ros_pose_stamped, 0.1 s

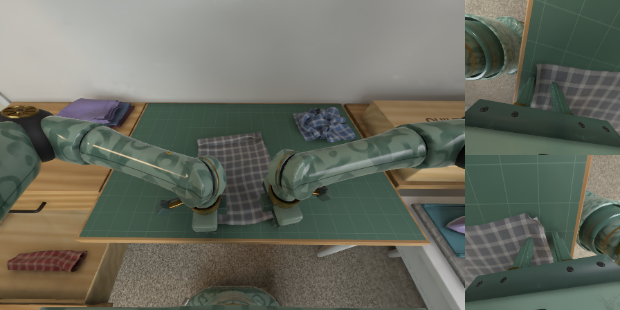R 344 -109 813, 1 1 -100, -98 -21 -1, 37. L 329 57 813, 0 0 -100, 100 3 0, 32. Base. Head 0 52. Camera 177 0 1282, 62 0 -78, 0 -100 0
right_pose: {position: {x: 0.3438, y: -0.1086, z: 0.8130}, orientation: {x: -0.776, y: 0.630, z: -0.002, w: 0.005}}
right_gripper: {position: 0.0372}
left_pose: {position: {x: 0.3289, y: 0.0573, z: 0.8132}, orientation: {x: 0.697, y: 0.717, z: 0.000, w: 0.002}}
left_gripper: {position: 0.0324}
base: {forward: 0.0000, left: 0.0000, turn_left: 0.000}
head: {pan: 0.002, tilt: 0.901}

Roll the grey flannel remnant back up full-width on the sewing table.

right_pose: {position: {x: 0.3441, y: -0.1087, z: 0.8107}, orientation: {x: -0.776, y: 0.631, z: 0.001, w: 0.003}}
right_gripper: {position: 0.0322}
left_pose: {position: {x: 0.3281, y: 0.0573, z: 0.8108}, orientation: {x: 0.697, y: 0.717, z: -0.004, w: -0.002}}
left_gripper: {position: 0.0320}
head: {pan: 0.002, tilt: 0.902}
